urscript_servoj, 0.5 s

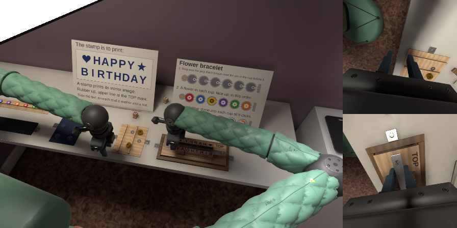R joints 97 52 -104 128 88 -81 -19, 600 -183 835, 0 0 -100, 100 7 0, 21. L joints 96 41 -96 139 -89 85 11, 483 71 878, 0 0 -100, 100 7 0, 36. Torso joints 541. Camera 58 -281 1724, 62 13 -78, 24 -97 3
servoj([1.6977, 0.9132, -1.8102, 2.2286, 1.5414, -1.4122, -0.3330]) # right
rq_move(206) # right
servoj([1.6780, 0.7159, -1.6810, 2.4197, -1.5531, 1.4867, 0.1960]) # left
rq_move(172) # left
set_torso([0.541])

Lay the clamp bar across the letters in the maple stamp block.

servoj([1.6965, 0.9141, -1.8099, 2.2281, 1.5412, -1.4113, -0.3343]) # right
rq_move(165) # right
